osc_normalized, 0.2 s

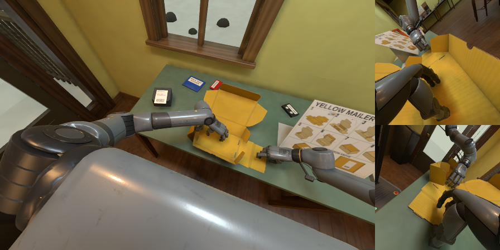R 428 -300 12, 2 14 -99, 7 99 14, 26, tips 17 17 107, 27 76 109, 6 44 75, -13 40 67. L 459 -19 18, 1 -1 -100, -1 100 -1, 63, tips 18 -4 123, 27 -82 124, 6 -84 124, -16 -87 121. Base. Head 21 60. Camera 107 24 695, 47 18 -87, 36 -93 0

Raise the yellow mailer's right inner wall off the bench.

[-0.001, -0.004, -0.001, 0.000, 0.000, 0.000, 0.44, 0.000, 0.000, 0.000, 0.000, 0.000, 0.000, 0.000, 0.000, 0.000, 0.000, 0.000, 0.000, 0.000, 0.000, 0.000, 0.000, 0.000, 0.000, -0.29, 0.000, 0.000, 0.000, 0.000, 0.000, 0.000, 0.000, 0.000, 0.000, 0.000, 0.000, 0.000, 0.000, 0.000, 0.000, 0.000, 0.000]
